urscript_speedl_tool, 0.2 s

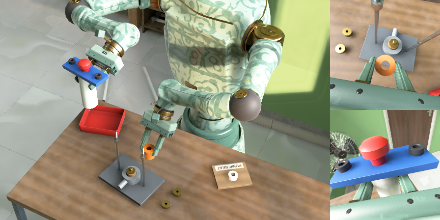R -238 1040 1173, -58 31 -75, -79 1 62, 48. L -42 1288 1113, -33 82 -46, -82 -1 58, 40. Base. Camera 1394, 1 70 71, 100 -1 0

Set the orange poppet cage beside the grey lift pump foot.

speedl(in_tool([0.000, 0.000, 0.000, 0.00, 0.00, 0.00]), a=5) # right
rq_move(163) # right
speedl(in_tool([-0.173, -0.079, 0.054, 0.16, -0.01, -0.19]), a=5) # left
rq_move(170) # left
set_base([0.000, 0.000, 0.00])
